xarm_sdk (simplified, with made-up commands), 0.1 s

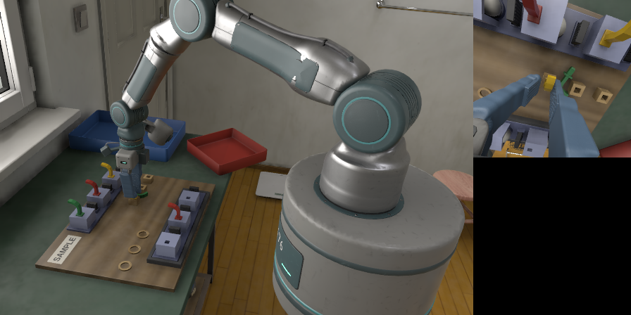R 472 -455 56, 0 1 -100, -37 -93 -1, 21. Base. Camera 436 630 777, -21 -85 -49, -98 20 7
arm.set_servo_cartesian([471.9, -455.0, 56.0, -179.7, 0.4, -21.7])
arm.set_gripper_position(202)
base.move(0.0, 0.0, 0.0)

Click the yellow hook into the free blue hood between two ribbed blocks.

arm.set_servo_cartesian([472.1, -453.7, 47.4, -179.6, 0.0, -21.7])
arm.set_gripper_position(4)
